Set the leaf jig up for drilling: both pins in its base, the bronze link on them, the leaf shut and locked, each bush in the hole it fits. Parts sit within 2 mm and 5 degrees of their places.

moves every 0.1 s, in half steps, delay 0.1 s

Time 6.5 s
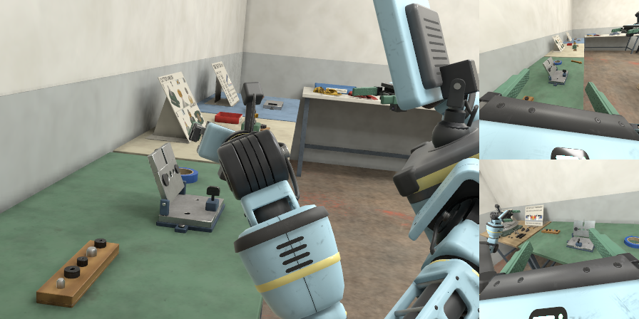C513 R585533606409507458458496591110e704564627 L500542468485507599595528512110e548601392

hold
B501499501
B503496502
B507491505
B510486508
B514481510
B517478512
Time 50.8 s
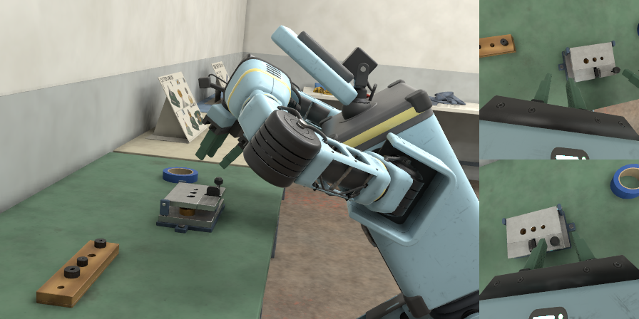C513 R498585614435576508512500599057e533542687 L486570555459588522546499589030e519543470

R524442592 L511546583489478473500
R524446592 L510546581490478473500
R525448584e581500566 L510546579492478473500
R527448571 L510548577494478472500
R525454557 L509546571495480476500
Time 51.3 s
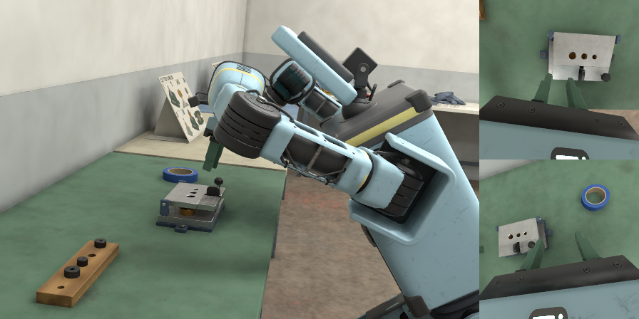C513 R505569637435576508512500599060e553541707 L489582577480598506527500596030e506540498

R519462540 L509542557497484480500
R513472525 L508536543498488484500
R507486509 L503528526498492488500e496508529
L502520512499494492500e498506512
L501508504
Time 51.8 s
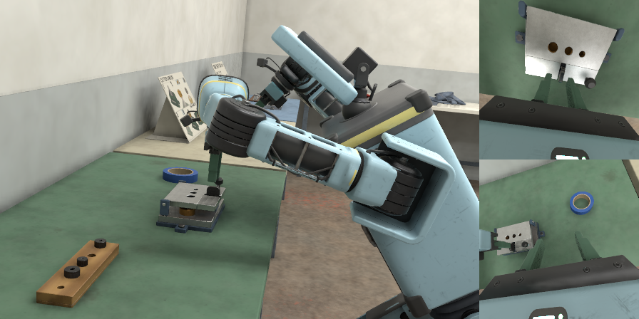C513 R510560646436576508512500599060e564541714 L491593591498600500513500599030e502545514

hold
L500500500
hold
hold
L502516502502500498500
L504530503504500498500
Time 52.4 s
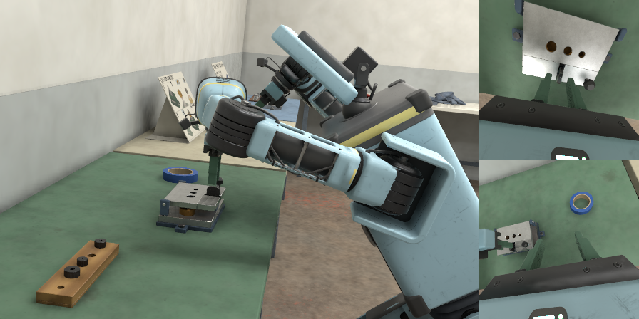C513 R510560646436576508512500599060e564541714 L491594591499600500512500599030e502545515

L502534502
L500528500
L500518500
hold
hold
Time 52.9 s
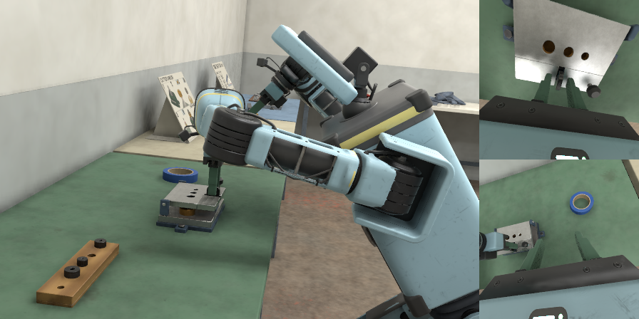C513 R510560646436576508512500599060e563541714 L491601592500600502512498599030e501549514

L500498500500502500470
hold
hold
hold
hold
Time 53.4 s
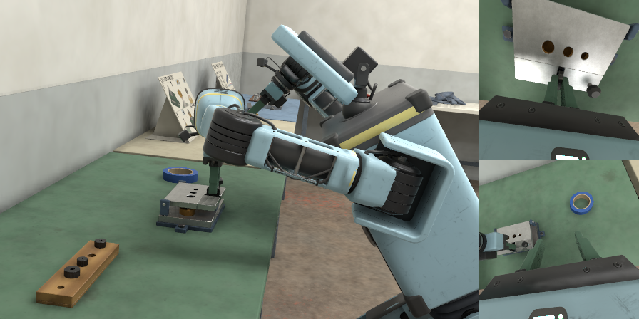C513 R510560646436576508512500599060e563541714 L491601592500600502512498599008e501549514

hold
hold
hold
L500500500502526500500
L500500500502556500500
L500500500502582500500
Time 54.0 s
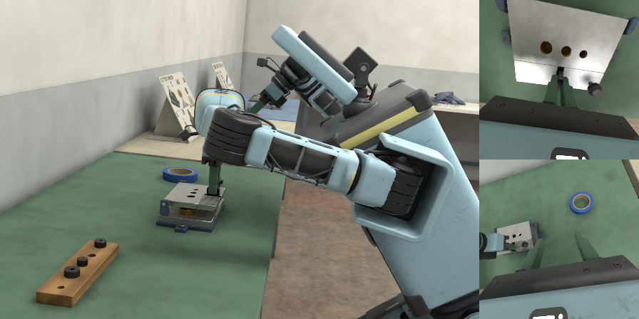C513 R510560646436576508512500599060e563541714 L491601592500600501525499597008e501549515

L500500500502600500500
L500500500500608500500
L500500500500608500500e498510502
L500500500500606500500
L500500500500600500500
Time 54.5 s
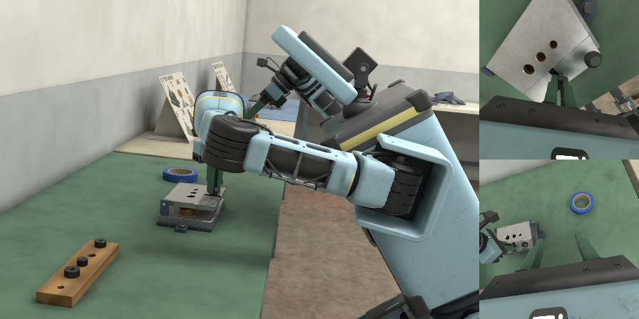C513 R510560646436576508512500599060e563541714 L491601592500600501593499538008e500553515

L500500500500578500500
R500500500 L500500500500554500500
L500500500500530500500
hold
hold
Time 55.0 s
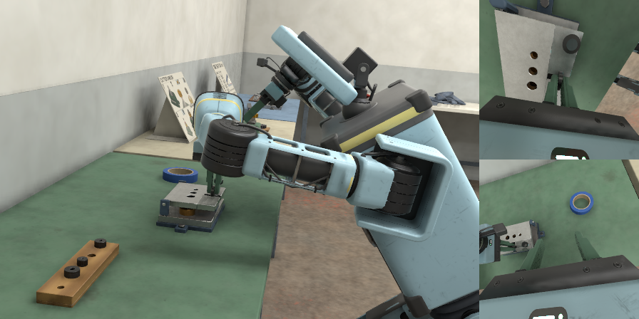C513 R510560646436576508512500599060e563541714 L491601592501600501599500487008e500555515

L500500500500502500516
hold
hold
hold
L500496500
L500480500502500500500
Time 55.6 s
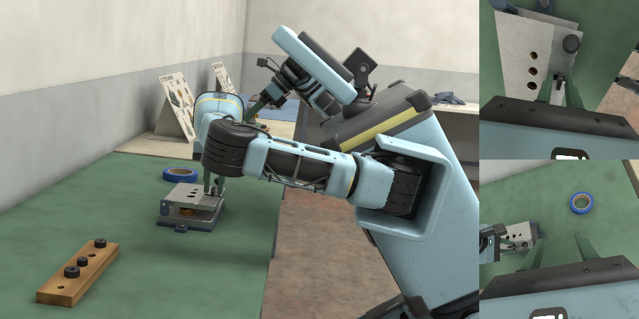C513 R510560646436576508512500599060e563541714 L491601592500600501599500486024e500555515

L497460494504496499500
L484452472508490499500
R500500500 L471454447512484498511e510486434
L460466426516480498500e515490413
L455476417516478500500e520504403
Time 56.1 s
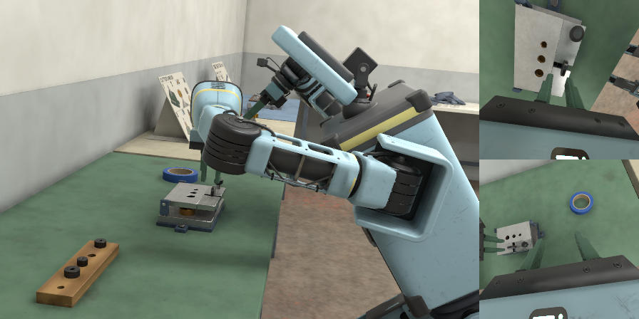C513 R510560647436576508512500599060e564541714 L488592586501600507600500493031e501552508

L453486413516478500500
R500500500500500498500 L450492412516478500500
L450496410516478502500
L450496410517478504500
R500500500 L450500412516478502500
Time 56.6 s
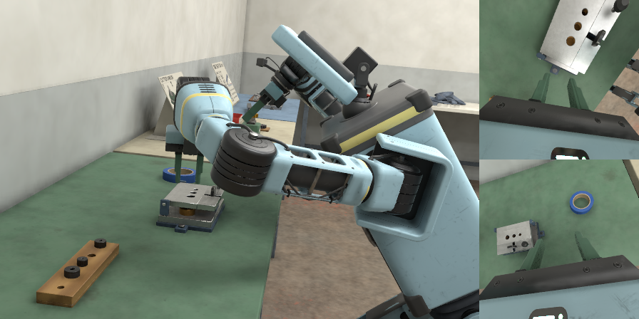C513 R510560646436577508512500599060e563541714 L475588562497597522599500513035e508555483

L448502412517478504500
L448506410517478504500
L448506408515478506500e543512442
L448508410515478506500
L448506412515478506500
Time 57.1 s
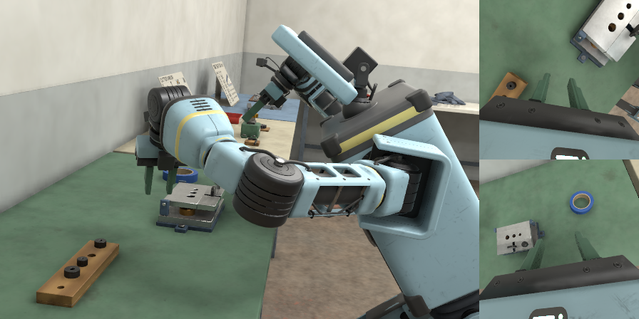C513 R509560646436577508512500599060e563541714 L461589538488593536594500533035e518561465

L448510410515478506500
L446514410515478508500
L448516412515478508500
L448520412513478510500
L451524416513478510500
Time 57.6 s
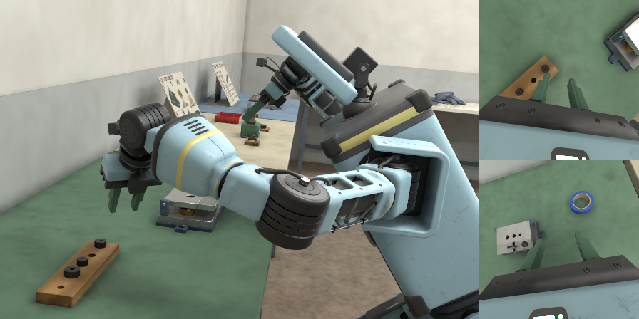C513 R510560646436577508512500599060e563541714 L447592513474586544586499552035e527566455

L453528419513480510500
L462534436511482509500
L472536453507486507500
L485532474505490505500
L492524487502492504500
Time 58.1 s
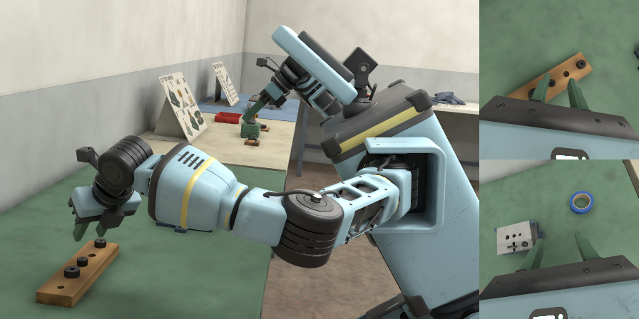C513 R510560646436577508512500599060e563541714 L436600495459578547576500566035e532571451

L498514496502496502500
hold
L500500500
hold
hold
L495516505
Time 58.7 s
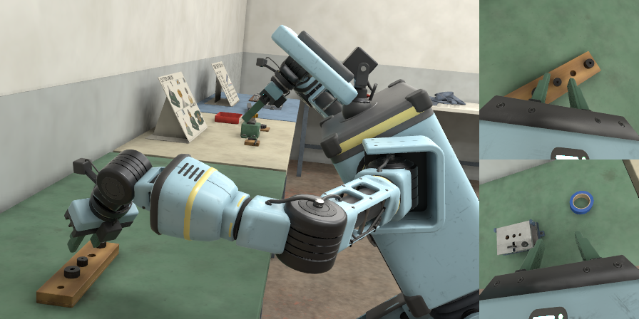C513 R510560646436577508512500599060e563541714 L435603493456577547573500568035e534572451

L491532509e493504505
L493536509e496502502
L497528504
L498516500
L500508500
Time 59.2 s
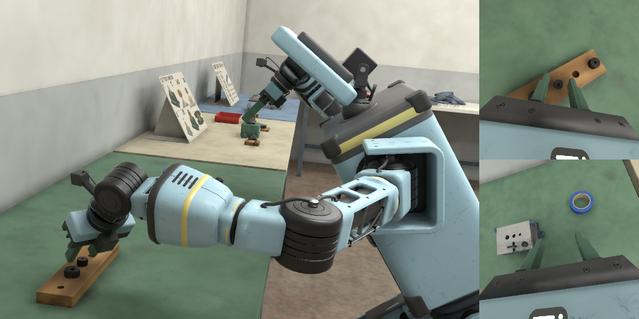C513 R509560646436577508512500599060e563541713 L434609494456577547573500568035e533573451

hold
L500500500500500500465
hold
hold
hold
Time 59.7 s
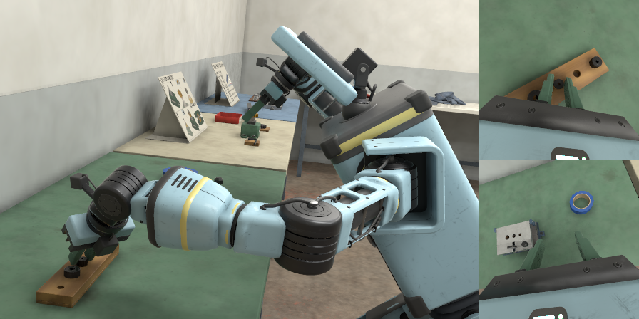C513 R510560646436577508512500599060e563541713 L434610494456577547573500568022e533573451

hold
hold
L500478500
L502456502
L508440519
L515438538
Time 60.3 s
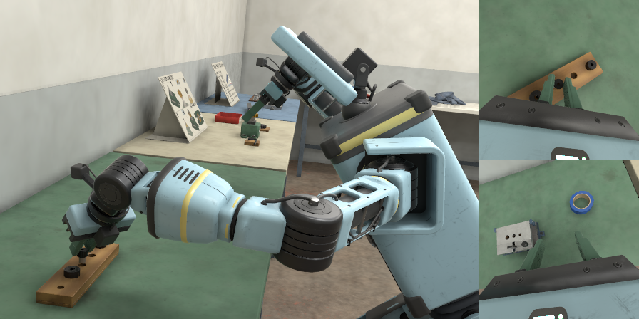C513 R509560646436577508512500599060e563541713 L434605495456577547573500568019e532572451

L526444565
L535454586
L540466596
L541472600
L541478600500500500500
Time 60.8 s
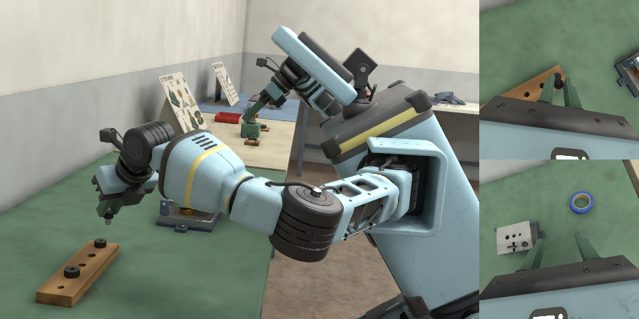C513 R510560646436577508512500599060e563541713 L442592515456577547573500568019e531568452

L541480602e475484521
L541484602e473482524
L541486604
L543488603
L541488602
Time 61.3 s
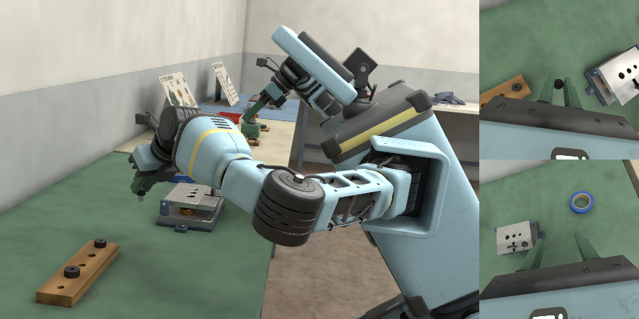C513 R510560646436577508512500599060e563541713 L453587543456577547573500568019e525565458

L541492602
L541494602e456484554
L541496602e456482562
L541498602e456484568
L541502602e457484576
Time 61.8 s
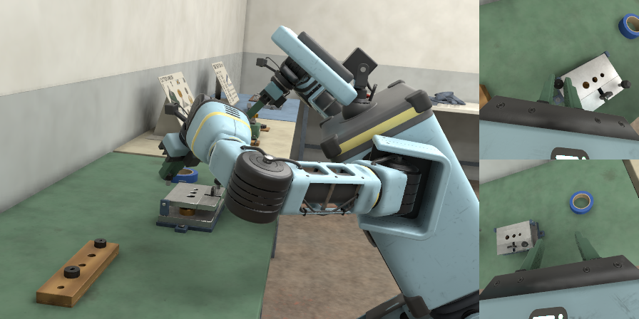C513 R510560646436577508512500599060e563541713 L463585567456577547573500568019e513562472

L541504602
L541510600
L538516592
L532524577
L524530559
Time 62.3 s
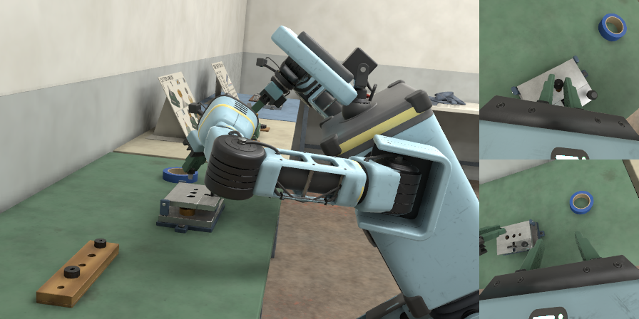C513 R510560646436577508512500599060e563541713 L475588596457577547573500568019e503559493

L514530534e492504531
L508526515e496508517
L503514506e499504506
Le500500500
hold
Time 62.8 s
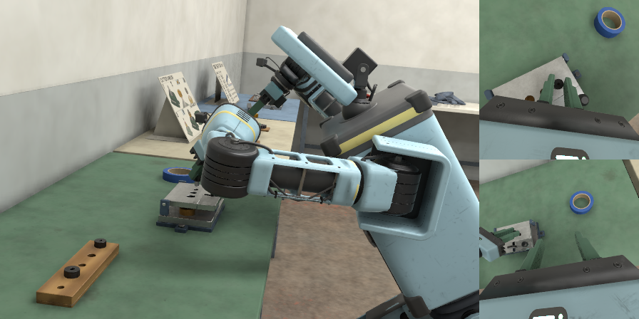C513 R509560646436577508512500599060e563541713 L478594603457577547573499568019e501561501

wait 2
L500502498
L498506498
L498510498
L498512498
L500512500
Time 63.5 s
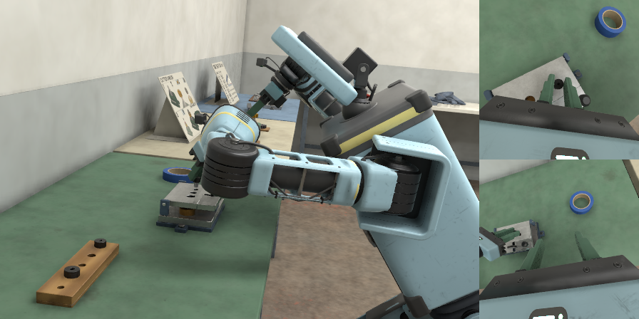C513 R510560646436577508512500599060e563541713 L478595603457577547573499568019e501562501

L502512500
L502512500
L500512500
L500512500
L500510500
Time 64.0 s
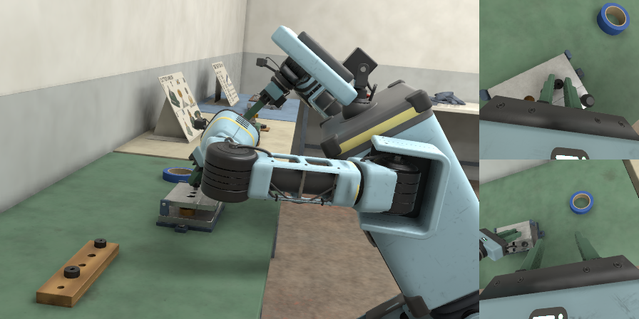C513 R510560646436577508512500599060e563541713 L478599603457577547573499568019e501564500

L500508500
L500506500
hold
hold
L500502500500500500511
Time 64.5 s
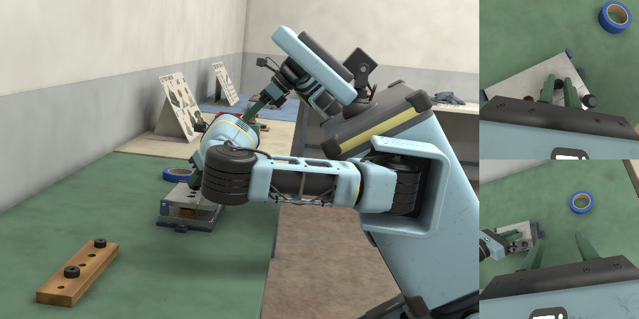C513 R510560646436577508512500599060e563541713 L478600603456577547573499568019e501565500

hold
hold
hold
L500492498
L497472494500496500500
L492454481500494500500
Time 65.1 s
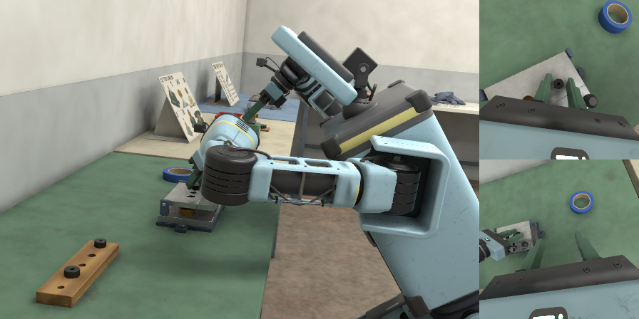C513 R510560646436577508512500599060e563541713 L478600603456577547573499568030e501565500

L481450448498490500500
L469456417498484500513
L463468400500482500500e528486422
L462478394500484500500e534492419
L462486392500484500500e538498421
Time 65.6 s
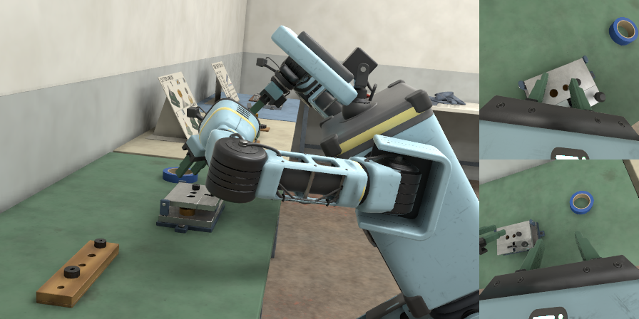C513 R510560646436577508512500599060e563541714 L472589587451577542565500576043e505560488

L460492394500482500500e541502424
L460494392500482500500
L462498392500484500500
L462500392500484500500
L460502392500482500500
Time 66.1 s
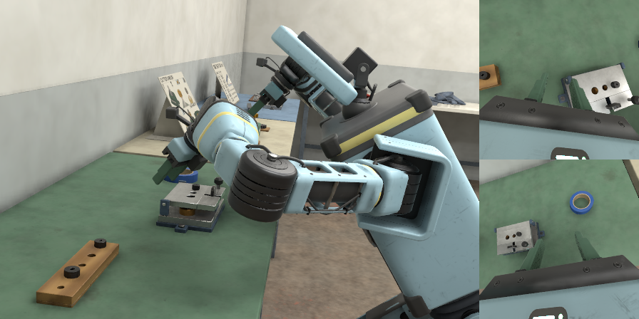C513 R510560646436577508512500599060e563541714 L461587558445577534553500585043e516561468

L460504392498482500500e546506450
L460506392498482500500e545502456
L462506392500482500500e543508460
L462510390500482500500e542508464
L462512392500484500500
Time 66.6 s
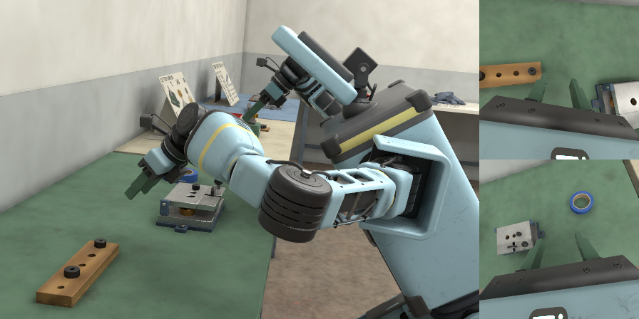C513 R510560646436577508512500599060e563541714 L451588528441577525538500592043e528563455

L462512394500484500500
L462518394498484500500
L462520394498482500500
L463526398500482500500
L466532408500484500500
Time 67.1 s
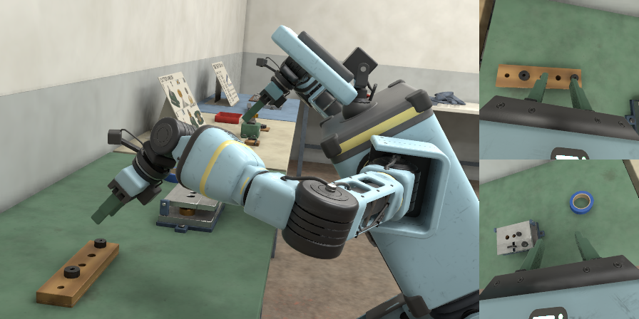C513 R510560646436577508512500599060e563541714 L441592499438577515524500597043e537566448

L472536425500486502500
L481538444500490502500e507506495
L490536467498492500500e504500498
L496526486
L500512498500498500500
